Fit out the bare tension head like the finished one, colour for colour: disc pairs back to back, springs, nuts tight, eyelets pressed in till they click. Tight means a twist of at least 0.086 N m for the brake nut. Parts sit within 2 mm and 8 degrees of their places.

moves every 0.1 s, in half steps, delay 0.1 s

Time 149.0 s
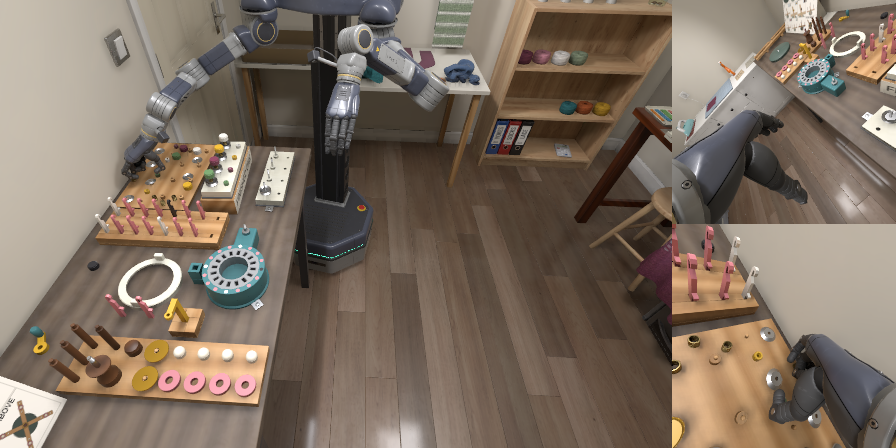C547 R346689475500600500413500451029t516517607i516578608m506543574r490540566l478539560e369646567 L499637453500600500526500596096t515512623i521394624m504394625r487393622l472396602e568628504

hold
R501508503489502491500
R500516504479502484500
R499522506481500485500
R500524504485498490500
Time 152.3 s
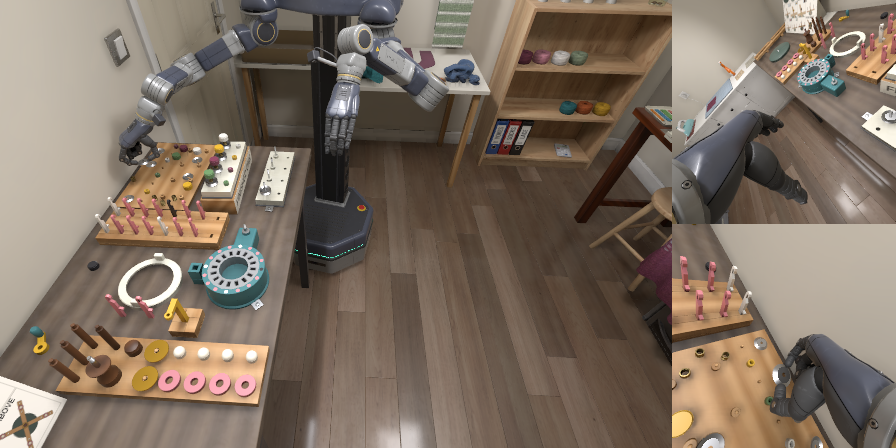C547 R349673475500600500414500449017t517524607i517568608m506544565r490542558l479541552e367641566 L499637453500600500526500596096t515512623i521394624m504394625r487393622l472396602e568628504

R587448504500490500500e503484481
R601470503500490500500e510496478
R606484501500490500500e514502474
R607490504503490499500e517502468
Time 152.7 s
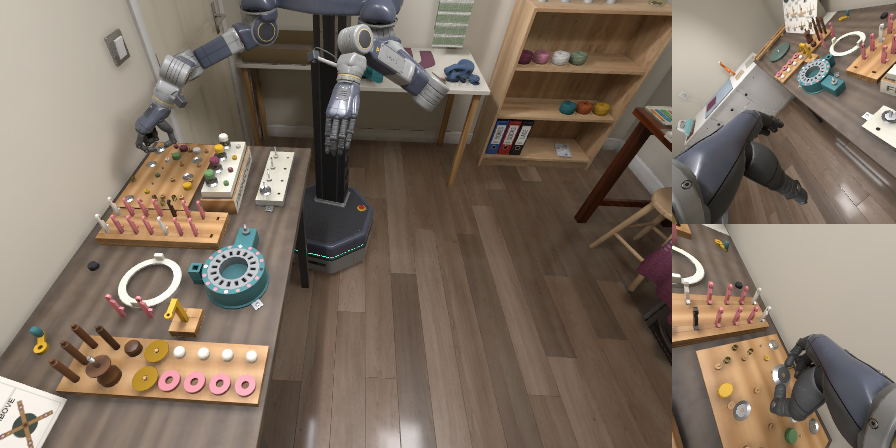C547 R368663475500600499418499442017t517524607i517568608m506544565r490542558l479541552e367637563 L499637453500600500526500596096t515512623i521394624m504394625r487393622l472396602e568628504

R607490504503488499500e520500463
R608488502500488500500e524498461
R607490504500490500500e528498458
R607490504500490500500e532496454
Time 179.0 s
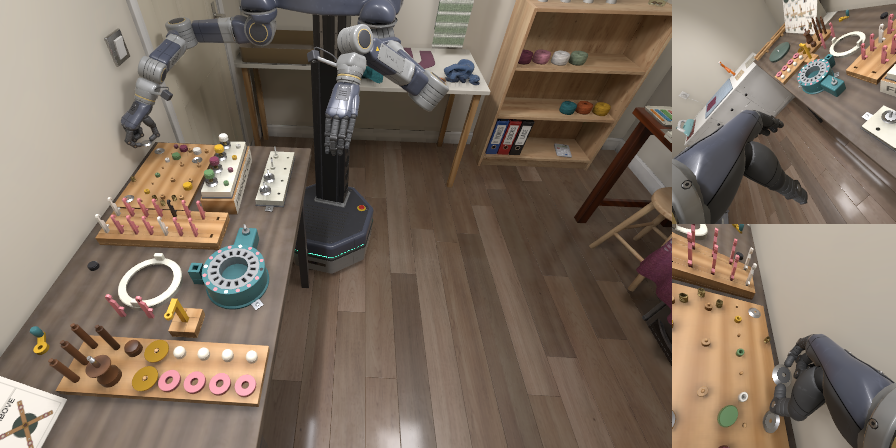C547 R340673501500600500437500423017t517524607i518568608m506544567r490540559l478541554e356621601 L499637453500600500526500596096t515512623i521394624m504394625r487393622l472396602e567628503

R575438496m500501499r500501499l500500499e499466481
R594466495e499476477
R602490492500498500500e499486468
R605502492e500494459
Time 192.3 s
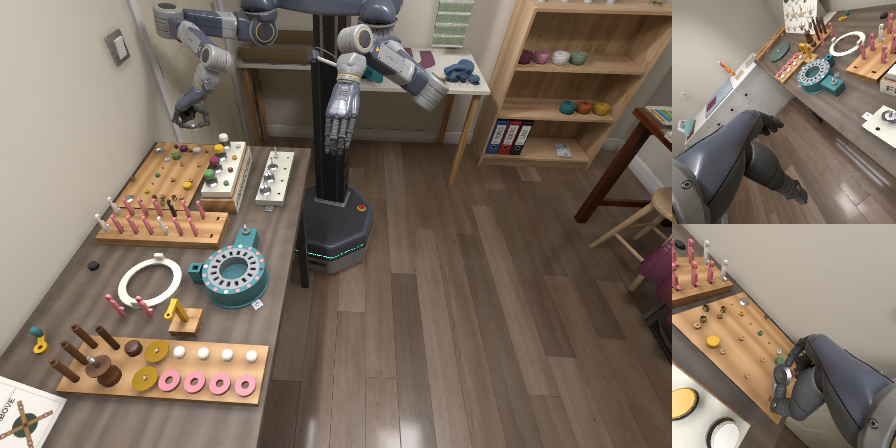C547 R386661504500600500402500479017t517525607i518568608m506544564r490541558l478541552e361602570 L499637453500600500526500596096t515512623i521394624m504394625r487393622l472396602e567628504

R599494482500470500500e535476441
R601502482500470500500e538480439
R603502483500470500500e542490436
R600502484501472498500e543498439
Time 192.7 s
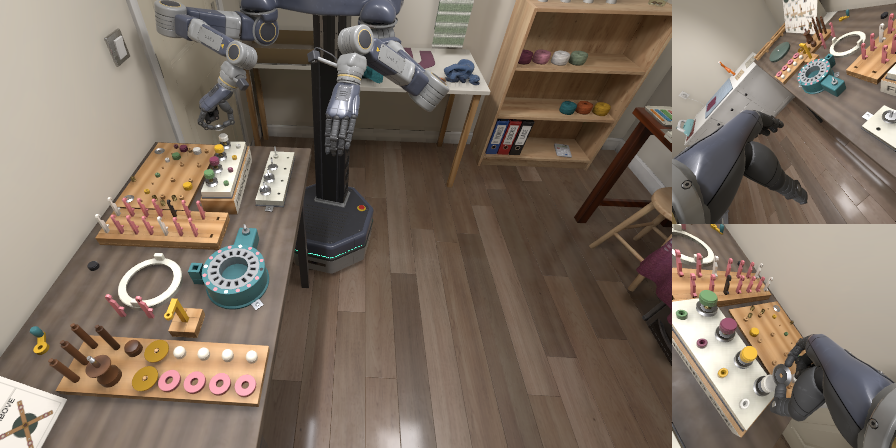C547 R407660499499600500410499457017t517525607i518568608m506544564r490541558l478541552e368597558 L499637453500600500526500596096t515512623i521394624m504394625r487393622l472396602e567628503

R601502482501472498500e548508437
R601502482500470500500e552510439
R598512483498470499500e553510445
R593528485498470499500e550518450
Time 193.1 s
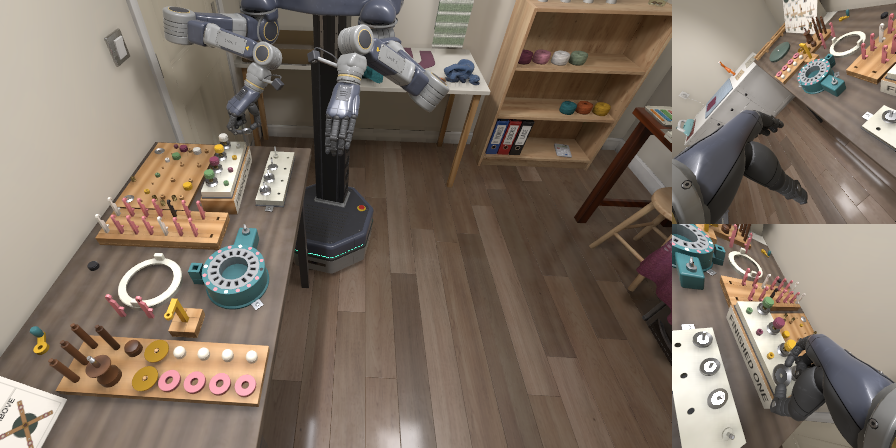C547 R430661495499600500422500438017t517525607i518568608m506544564r490541558l478541552e379598544 L499637453500600500526500596096t515512623i521394624m504394625r487393622l472396602e567628504

R573550488500470500500e540528460
R545574493500472500500e521540475
R522576498499476497500e500550491
R508562502499482497500e494546499
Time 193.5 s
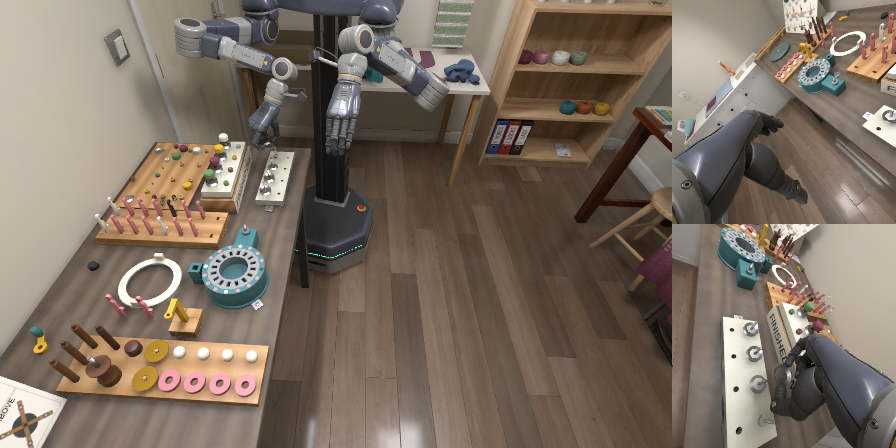C547 R444674493499600500437500422017t517525607i518568608m506544564r490541558l478541552e388603535 L499637453500600500526500596096t515512623i521394624m504394625r487393622l472396602e567628504

R500540504498490499500e492530502
R498518504
hold
R499500502500500500500
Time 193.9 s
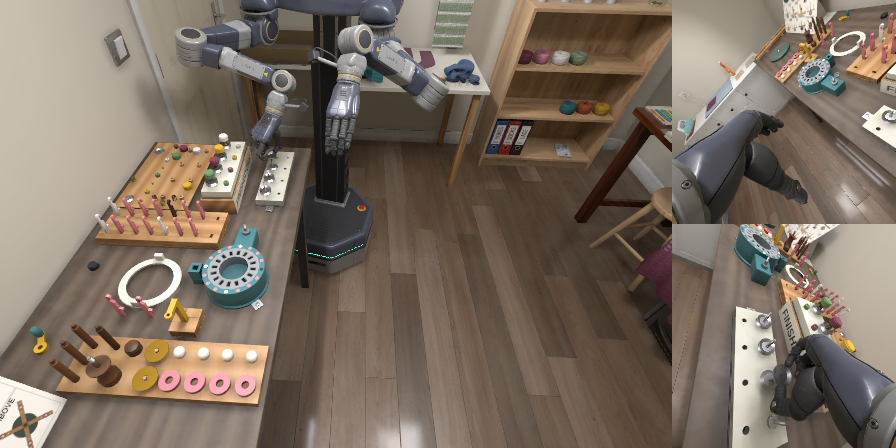C547 R444681493500600500442500418017t517525607i518568608m506544564r490541558l478541552e387610535 L499637453500600500526500596096t515512623i521394624m504394625r487393622l472396602e567628504

hold
hold
R499498502
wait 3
R497500501
R497506501
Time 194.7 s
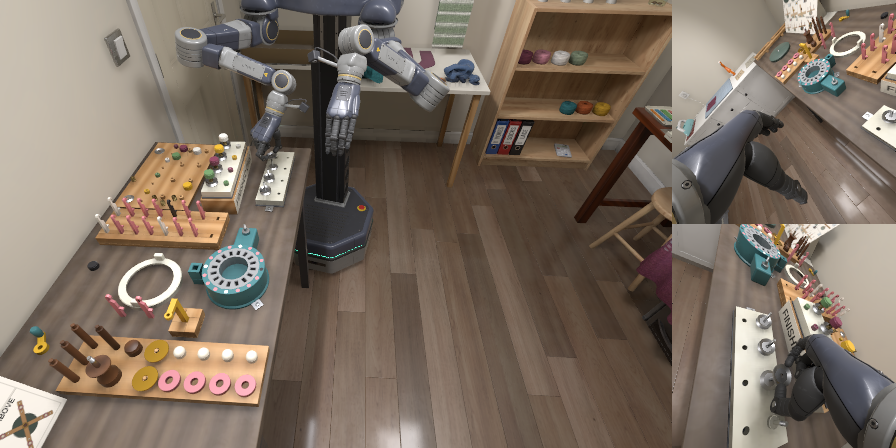C547 R444681493500600500442500418017t517525607i518568608m506544564r490541558l478541552e387610535 L499637453500600500526500596096t515512623i521394624m504394625r487393622l472396602e567628504

R499512502
R501524503
R501536503
R501534503
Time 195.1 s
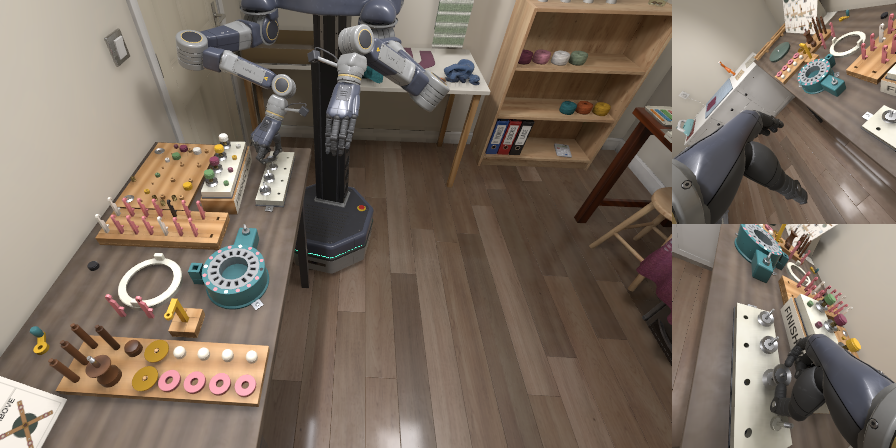C547 R444686492500600500442500418017t517525607i518568608m506544564r490541558l478541552e387612535 L499637453500600500526500596096t515512623i521394624m504394625r487393622l472396602e567628504

R499524502
R499510502
hold
hold
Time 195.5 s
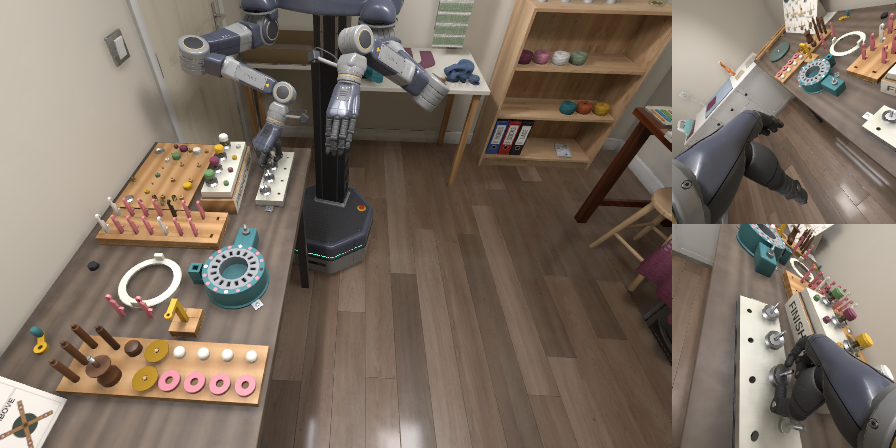C547 R444690492500600500442500418017t517525607i518568608m506544564r490541558l478541552e388616534 L499637453500600500526500596096t515512623i521394624m504394625r487393622l472396602e567628504

Rt500501499i500498499
Rt500501500i500499500
Rt500498500i500502500
Rt500497500i500503500
Rt500495501i500504500
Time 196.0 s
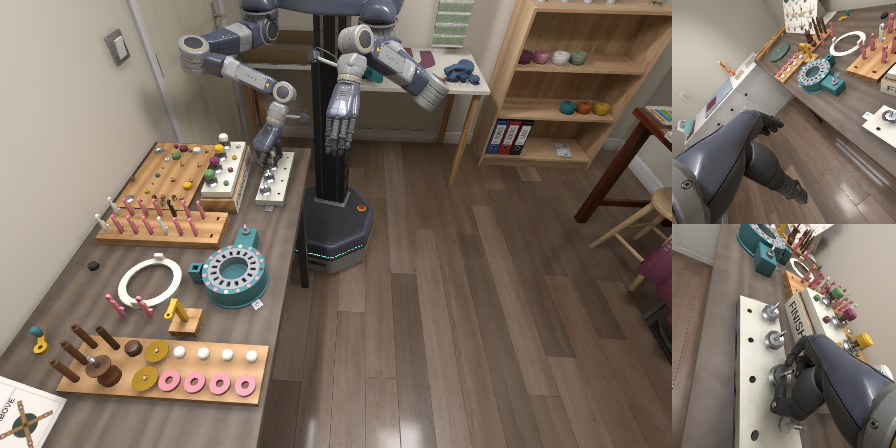C547 R444690492500600500442500418018t517524607i517569608m506544564r490541558l478541552e388616534 L499637453500600500526500596096t515512623i521394624m504394625r487393622l472396602e567628504

Rt499493500i499508499m500499504r500500502l500499502
Ri499507500m500500506r500500504l501498503
Rm500499507r500499503l501499505
Rm500500506r500500502
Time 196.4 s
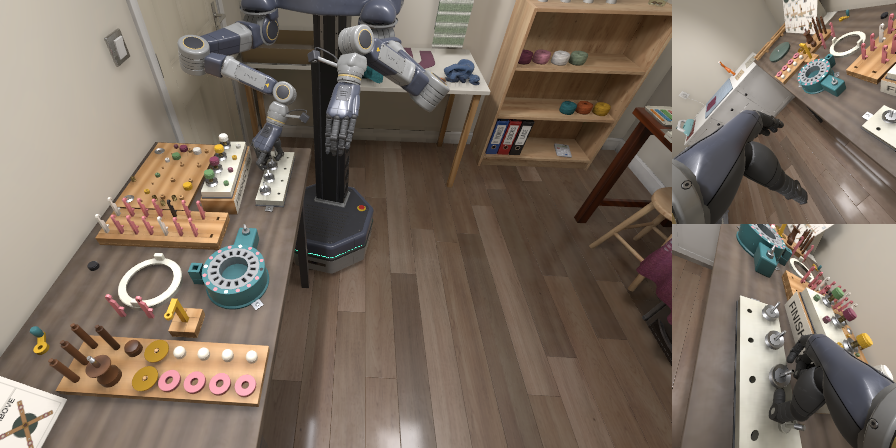C547 R444690492500600500442500418029t516517607i517577608m506544569r490541560l479539555e388616534 L499637453500600500526500596096t515512623i521394624m504394625r487393622l472396602e567628504

Rr500500502l500500504
Rr500500502l500500502
Rm500500501r500500502
R499492502r500500502l500500501
R499480502r500500502e497486501
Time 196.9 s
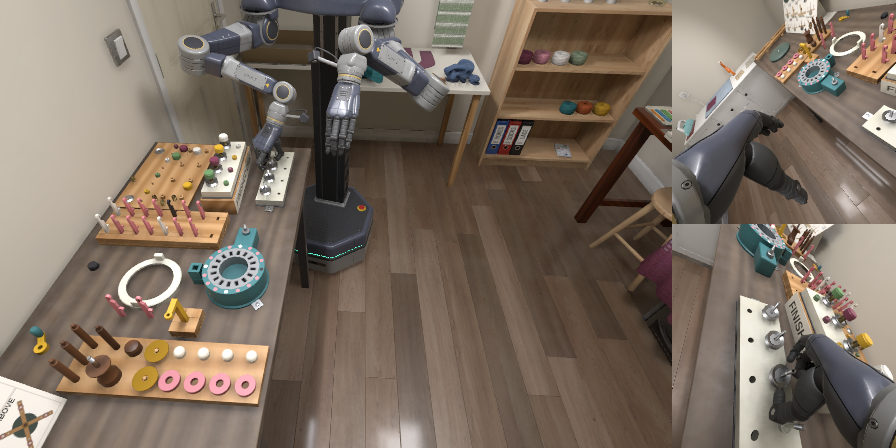C547 R444690492500600500442500418030t516516607i516578608m506544574r490541564l479539559e388616534 L499637453500600500526500596096t515512623i521394624m504394625r487393622l472396602e567628504

R499462502e499472502
R499438502r500499501e494464506
R501418503e493460508
R501404503e491450511
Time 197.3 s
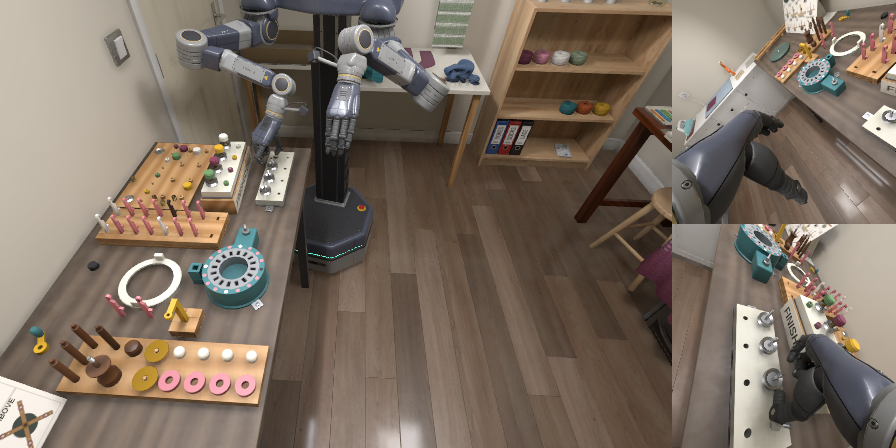C547 R444682492500600500442500419030t516516607i516578608m506543574r490541566l478539560e387610535 L499637453500600500526500596096t515512623i521394624m504394625r487393622l472396602e567628504

R489400499e488446518
R475404495e477452529
R453424486e465466538
R425460475500498500500e452484549
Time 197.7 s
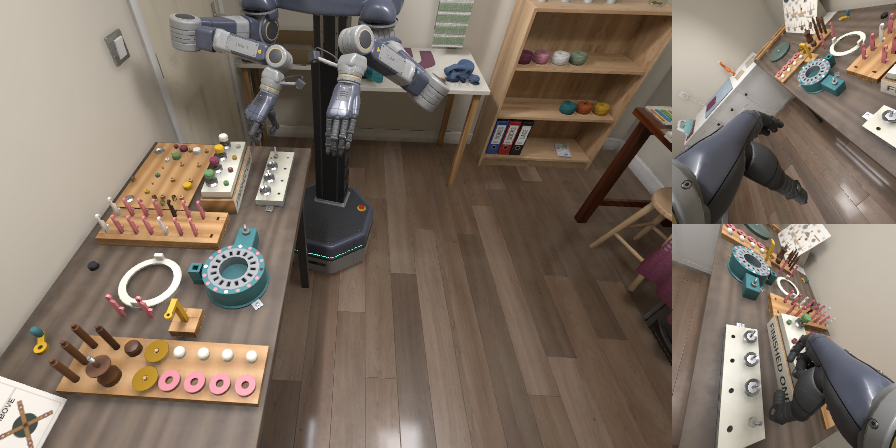C547 R442661492500600500442500418030t516516607i516578608m506543574r490540566l478539560e384599539 L499637453500600500526500596096t515512623i521394624m504394625r487393622l472396602e567628504

R405492469e447500555
R401510468
R401518468
R404518468e465520542
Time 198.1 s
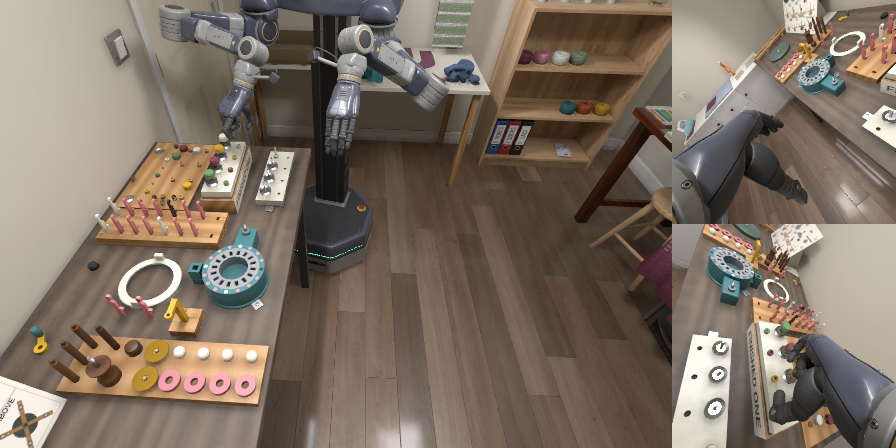C547 R423657485500600500443500418030t516516607i516578608m506543574r490540566l478539560e373598551 L499637453500600500526500596096t515512623i521394624m504394625r487393622l472396602e567628504

R404518468e472514539
R405520469500498500500e477516533
R405518469
R404518468
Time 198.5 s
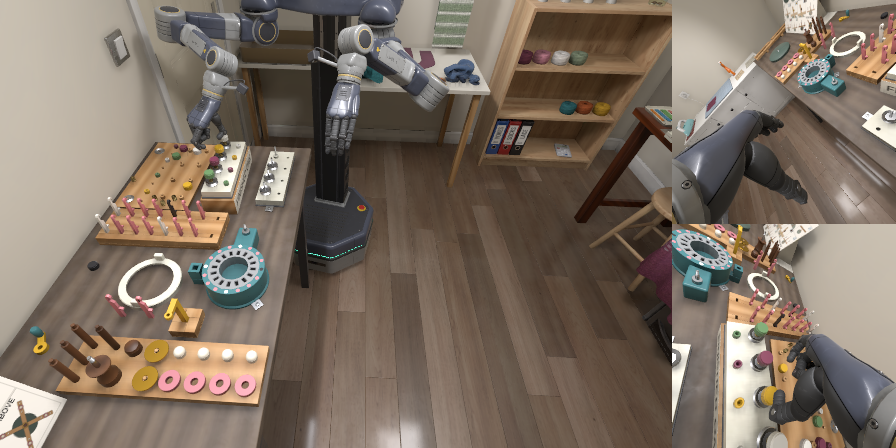C547 R402661477500600501443501417030t516516607i516578608m506543574r490540566l478539560e366602560 L499637453500600500526500596096t515512623i521394624m504394625r487393622l472396602e567628504

R404518468
R404518468e493522508
R405518469e496520503
R405518469497498501500e499520497
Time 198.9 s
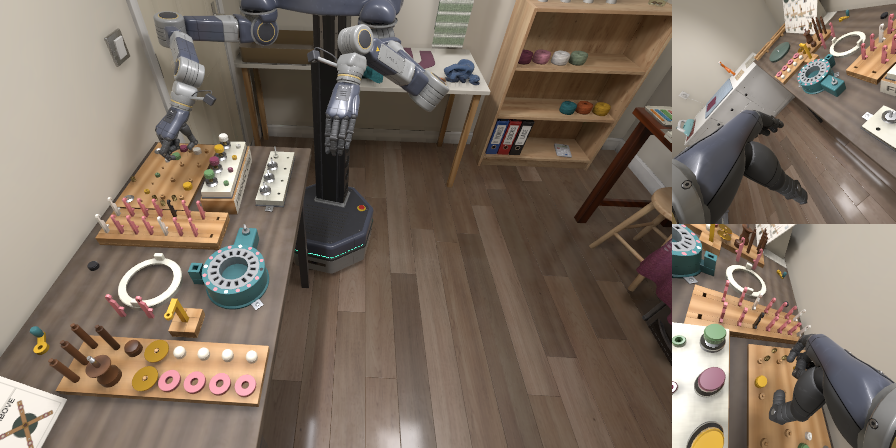C547 R380665469500600501444501417030t516516607i516578608m506543574r490540566l478539560e363607564 L499637453500600500526500596096t515512623i521394624m504394625r487393622l472396602e567628504

R405518469
R405518469
R406520467
R411528467
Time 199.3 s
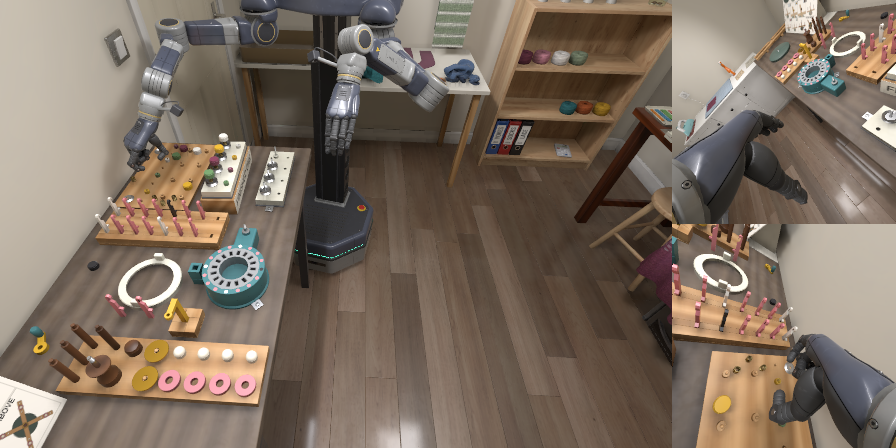C547 R359670462500600500444500417030t516516607i516578608m506543574r490540566l478539560e363613563 L499637453500600500526500596096t515512623i521394624m504394625r487393622l472396602e567628503

R423544474e522534460
R441564479e527540460
R464568487499498502500e525542468
R487560495
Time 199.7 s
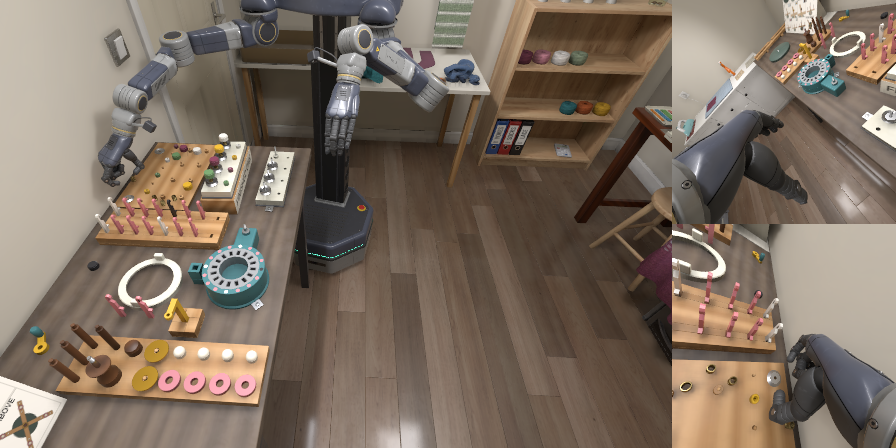C547 R341680455500600500445501417030t516516607i516578608m506543574r490540566l478539560e367621555 L499637453500600500526500596096t515512623i521394624m504394625r487393622l472396602e567628503

R498540499
R502518501
hold
hold
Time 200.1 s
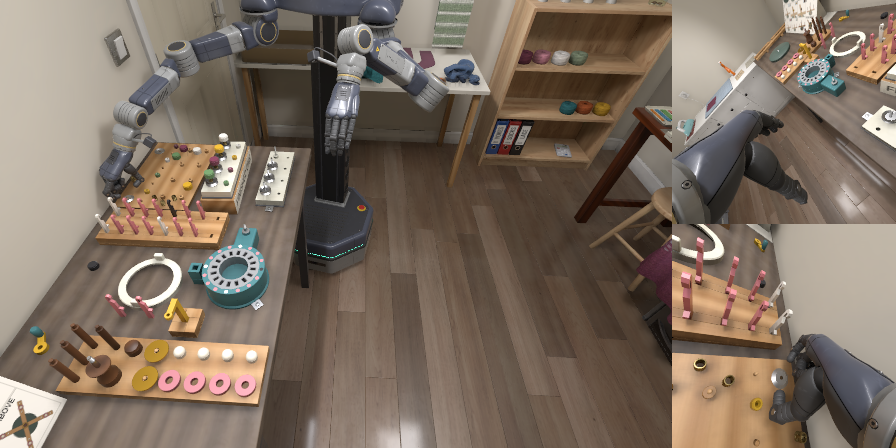C547 R339690454500600500445500416030t516516607i516578608m506543574r490540566l478539560e370626553 L499637453500600500526500596096t515512623i521394624m504394625r487393622l472396602e567628503

R504498502
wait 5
R503498504
hold
hold
hold
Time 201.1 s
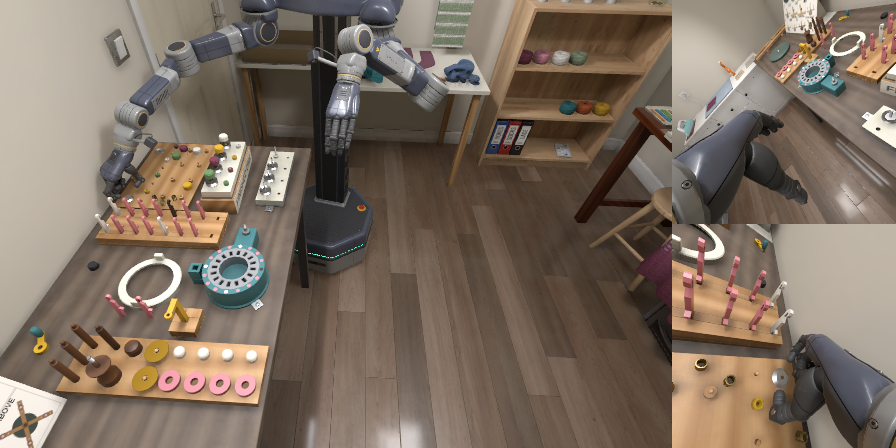C547 R339690455500600500445500416030t516516607i516578608m506543574r490540566l478539560e370626553 L499637453500600500526500596096t515512623i521394624m504394625r487393622l472396602e567628503

R494504503503500504500
R485514503503500506500
R485524503503500506500
R490528501
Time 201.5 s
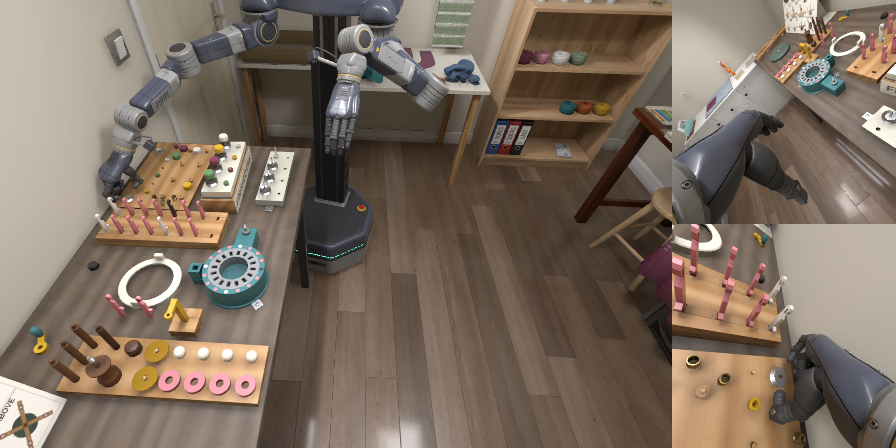C547 R337692455497600502445500416030t516516607i516578608m506543574r490540566l478539560e371627552 L499637453500600500526500596096t515512623i521394624m504394625r487393622l472396602e567628503

R496520503
R500512504
R503504504
R504500502
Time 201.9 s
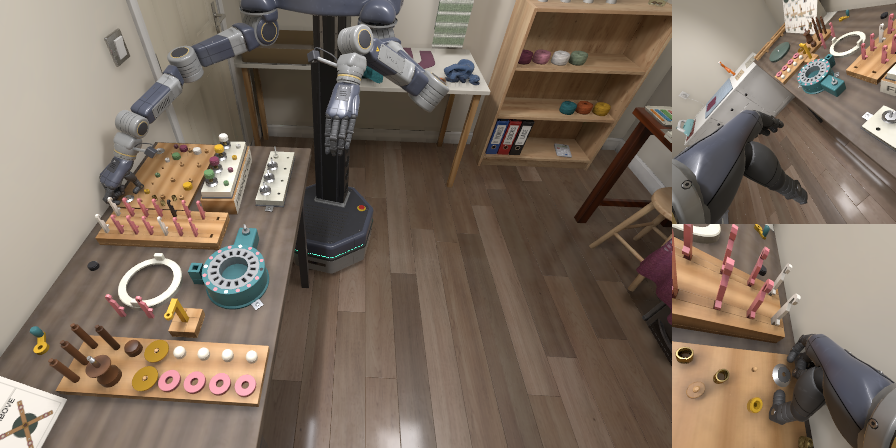C547 R335696455496600502445500416030t516516607i516578608m506543574r490540566l478539560e373630550 L499637453500600500526500596096t515512623i521394624m504394625r487393622l472396602e567628503

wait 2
Rt501505500i500495500
hold
Ri501495500
Rt500503500i500495500
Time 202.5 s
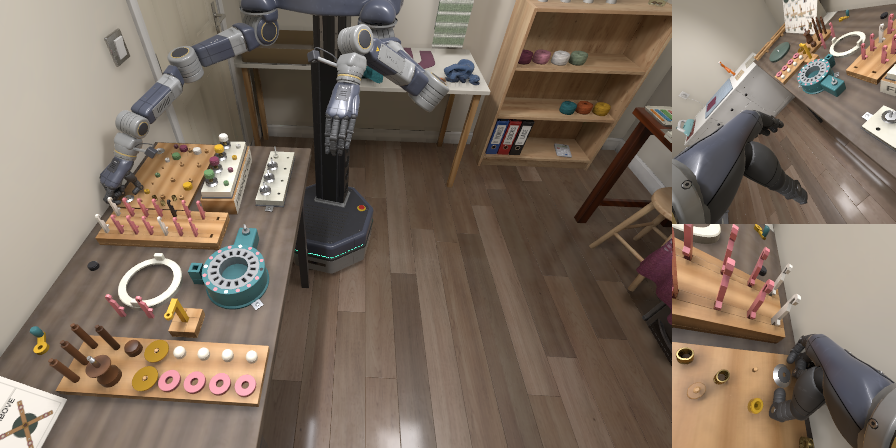C547 R335696455496600502445500416025t516520607i516575608m506543574r490540566l478539560e373630550 L499637453500600500526500596096t515512623i521394624m504394625r487393622l472396602e567628503

Ri501495500
Ri500495500
Rt500501499i500495500
Rt501503499i501495500
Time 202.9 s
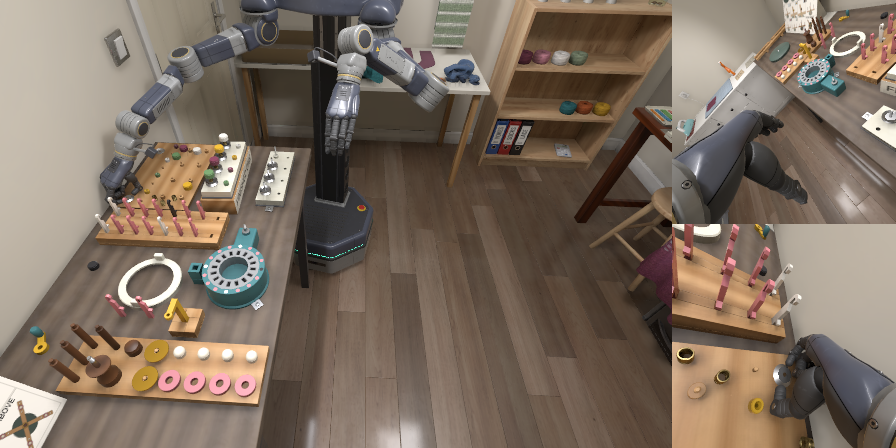C547 R336697455496600502445500416019t516523607i517569608m506543574r490540566l478539560e373630550 L499637453500600500526500596096t515512623i521394624m504394625r487393622l472396602e567628503

Rt501504500i501495500
Rt500501499i500498499
Rt500503499i501496498m500500497r500500497l501500497
hold
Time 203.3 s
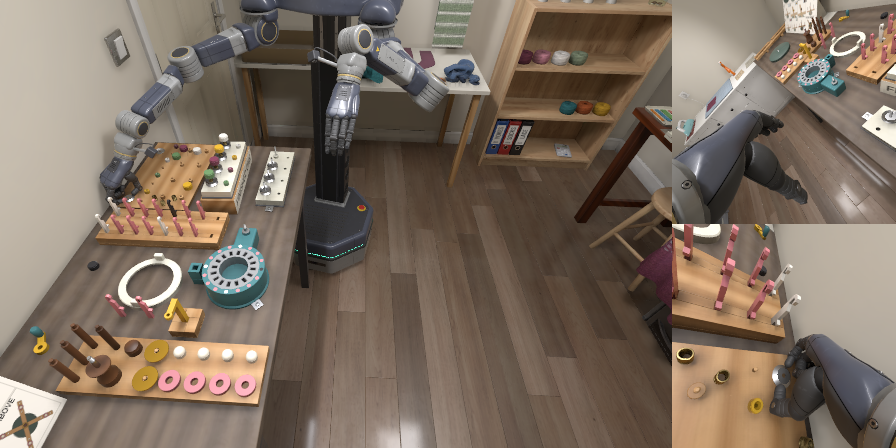C547 R335696455496600502445500416018t517523607i517567608m506543574r490540566l478539560e373630550 L499637453500600500526500596096t515512623i521394624m504394625r487393622l472396602e567628503

R501498503t500504498i501495498m500500497r500500497
R503494504m500500497r500500497l501500498
R503488504
R501480503m500500497r500500497l500500498
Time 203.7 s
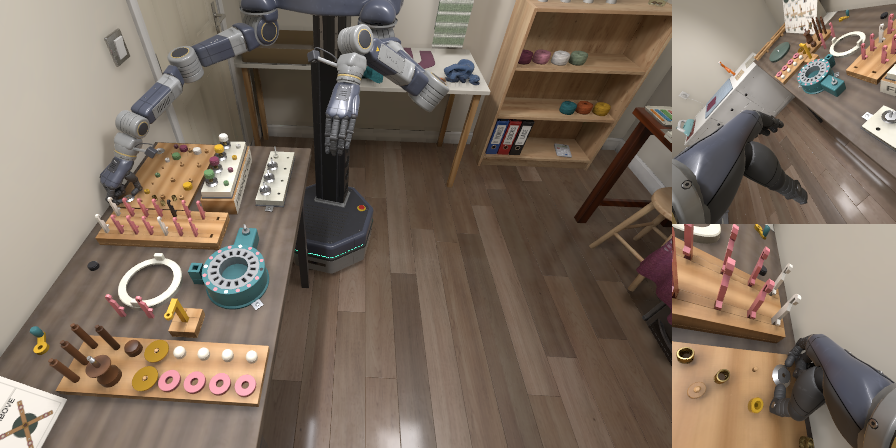C547 R336696455496600502445500416017t517524607i518568608m506544570r490540562l479539556e373630550 L499637453500600500526500596096t515512623i521394624m504394625r487393622l472396602e567628503

R508470502499500497500
R521462503497500494500t499503499m500500497r500501498l500501498
R521454503495500493500e487476511
R512450502
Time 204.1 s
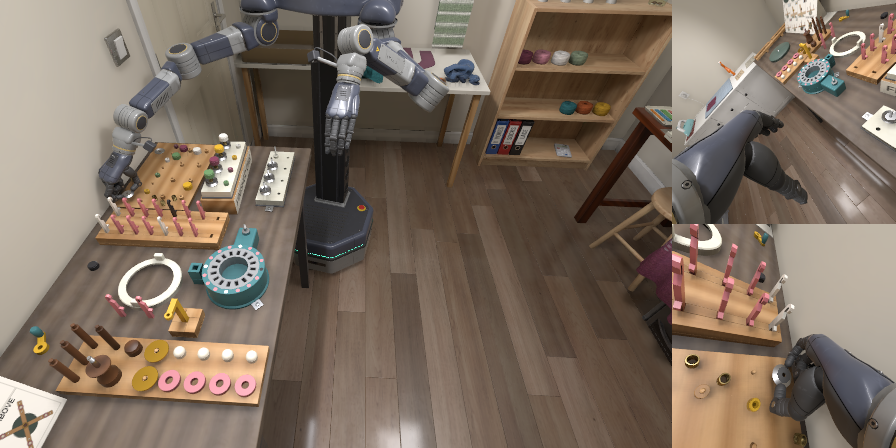C547 R338691455498600501445500416017t517524607i517568608m506544567r490540559l479540554e370627552 L499637453500600500526500596096t515512623i521394624m504394625r487393622l472396602e567628503

R509438505m500501498r500501499l500501499
R514416508
R532410517
R561424531r500501499e478450536 Le498500499
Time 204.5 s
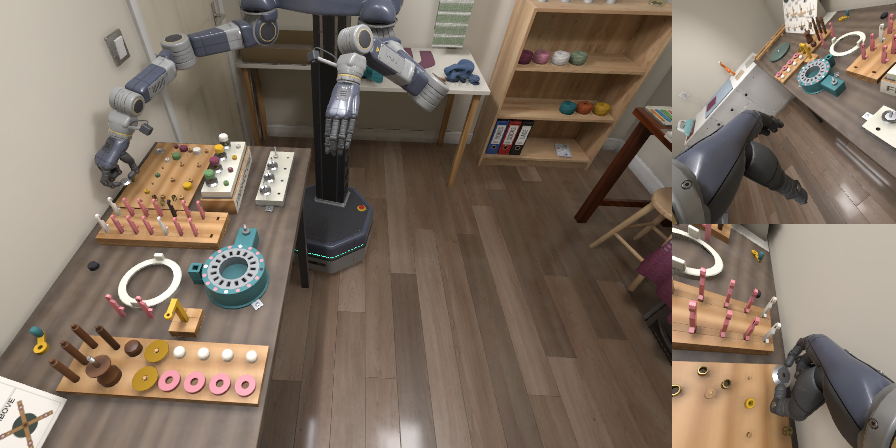C547 R340677455500600500445500416017t517524607i517568608m506544564r490541558l478541553e367620556 L499637453500600500526500596096t515512623i521394624m504394625r487393622l472396602e568628504

R581448544e478452540
R591472550
R597486551
R600490550
